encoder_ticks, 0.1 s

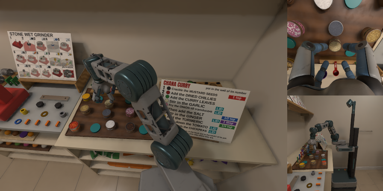R joints -32 -21 30 83 12 59 -8, 519 440 979, 16 4 -99, 62 77 13, 68, tips 0 -43 158, 44 0 158, 0 44 158, -43 0 158. Torso joints 595. Base. Head 5 48. Camera 18 171 1566, 67 6 -74, 9 -100 0
1686,1808,2392,2990,2180,2721,1956,68,0,-43,158,44,0,158,0,44,158,-43,0,158,595,0,0,2048,2106,2594

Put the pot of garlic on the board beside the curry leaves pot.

1686,1805,2405,3002,2173,2698,1960,67,0,-43,158,44,0,158,0,44,158,-43,0,158,595,0,0,2048,2104,2593
